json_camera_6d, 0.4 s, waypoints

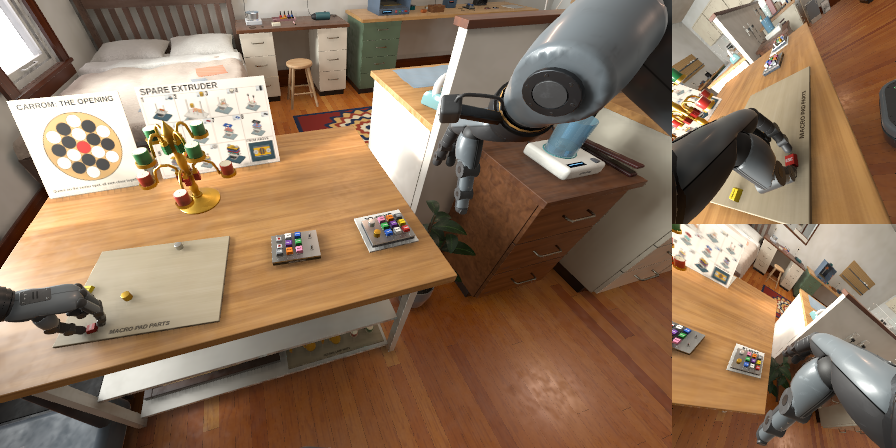R 183 -70 433, 0 70 72, 7 -72 69, 96, tips 17 -13 122, 29 106 123, 6 107 125, -18 107 121. L -535 216 598, 4 69 73, -77 48 -42, 9, tips 17 -29 123, 25 -64 125, 6 -44 75, -13 -40 66. Camera 1405, 0 -69 -72
{"right": {"position": [0.183, -0.070, 0.433], "rotation": [-0.998, -0.049, 0.046, 0.067, -0.717, 0.694], "gripper": 0.096, "thumb": [0.017, -0.013, 0.122], "index": [0.029, 0.106, 0.123], "middle": [0.006, 0.107, 0.125], "ring": [-0.018, 0.107, 0.121]}, "left": {"position": [-0.535, 0.216, 0.598], "rotation": [0.633, 0.547, -0.549, -0.774, 0.479, -0.415], "gripper": 0.009, "thumb": [0.017, -0.029, 0.123], "index": [0.025, -0.064, 0.125], "middle": [0.006, -0.044, 0.075], "ring": [-0.013, -0.040, 0.066]}}

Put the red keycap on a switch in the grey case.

{"right": {"position": [0.183, -0.070, 0.433], "rotation": [-0.998, -0.049, 0.047, 0.068, -0.717, 0.694], "gripper": 0.096, "thumb": [0.017, -0.013, 0.122], "index": [0.029, 0.106, 0.124], "middle": [0.006, 0.107, 0.125], "ring": [-0.018, 0.107, 0.121]}, "left": {"position": [-0.535, 0.216, 0.597], "rotation": [0.632, 0.546, -0.550, -0.774, 0.480, -0.413], "gripper": 0.001, "thumb": [0.017, -0.033, 0.123], "index": [0.025, -0.057, 0.125], "middle": [0.006, -0.044, 0.075], "ring": [-0.013, -0.040, 0.067]}}
